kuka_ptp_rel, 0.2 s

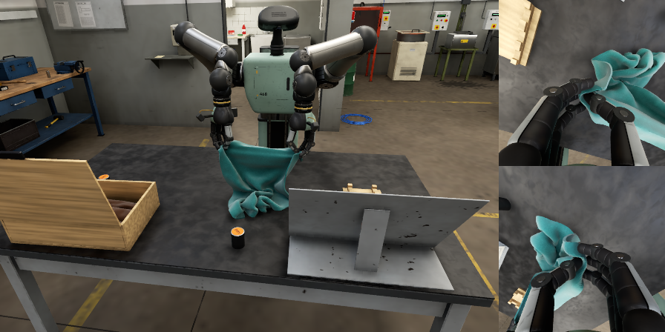R joints 131 20 -126 91 -66 32 -66, 600 -143 200, 11 1 -99, -73 -68 -9, 3, tips 0 -8 143, 23 3 143, 0 13 147, -23 3 144. L joints 125 21 -120 89 -73 29 -92, 595 133 186, 8 0 -100, 39 -92 4, 3, tips 0 11 144, 23 8 142, 0 -9 147, -23 2 146. Torso joints 692. Base. Camera 1628 130 666, -87 -15 -46, -16 99 -3

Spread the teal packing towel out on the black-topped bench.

R: PTP_REL {A1 3.15, A2 0.32, A3 0.50, A4 -0.33, A5 -0.95, A6 0.20, A7 -1.18}
R: GRIP(0.0)
L: PTP_REL {A1 4.65, A2 -0.06, A3 -1.32, A4 0.65, A5 1.00, A6 1.20, A7 5.23}
L: GRIP(0.0)
SET_torso({t1 -0.9})
